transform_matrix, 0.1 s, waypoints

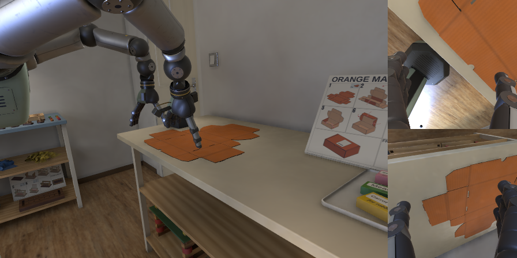R 534 -229 123, 24 35 -90, -4 93 36, 126, tips 0 -75 145, 23 74 147, 0 74 147, -23 74 147. L 537 60 114, -6 2 -100, 67 -74 -5, 126, tips 0 76 145, 23 -74 147, 0 -74 147, -23 -74 147. Base. Camera 127 -892 326, 54 81 -24, 82 -57 -7
right matrix: -0.969 -0.042 0.245 0.534 0.049 0.934 0.355 -0.229 -0.243 0.356 -0.902 0.123; gripper: 0.126; thumb: 0.000 -0.075 0.145; index: 0.023 0.074 0.147; middle: 0.000 0.074 0.147; ring: -0.023 0.074 0.147
left matrix: 0.743 0.666 -0.055 0.537 0.668 -0.744 0.024 0.060 -0.025 -0.055 -0.998 0.114; gripper: 0.126; thumb: 0.000 0.076 0.145; index: 0.023 -0.074 0.147; middle: 0.000 -0.074 0.147; ring: -0.023 -0.074 0.147
base: 0.000 0.000 0.000

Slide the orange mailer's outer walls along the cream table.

right matrix: -0.967 -0.045 0.251 0.584 0.027 0.960 0.279 -0.182 -0.253 0.276 -0.927 0.110
left matrix: 0.512 0.855 -0.077 0.553 0.858 -0.513 0.019 0.097 -0.023 -0.076 -0.997 0.109
base: 0.000 0.001 0.000
